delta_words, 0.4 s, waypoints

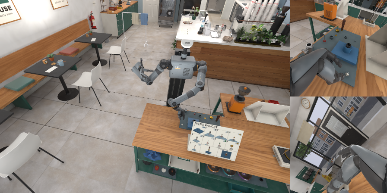R 48 800 1233, 86 -1 -51, -51 10 -85, 96, tips 17 -13 122, 29 106 123, 6 107 125, -18 107 121. L 408 1248 1034, 8 71 -70, -89 -27 -37, 9, tips 17 -28 124, 25 -64 125, 6 -44 75, -13 -40 67. Base. Camera 1315, 0 67 75, 100 0 0

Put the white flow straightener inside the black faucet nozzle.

R right 0 L right 1 down 7 near 6 tipaway 0 open 1t500501500i500499500m500500500r500500500
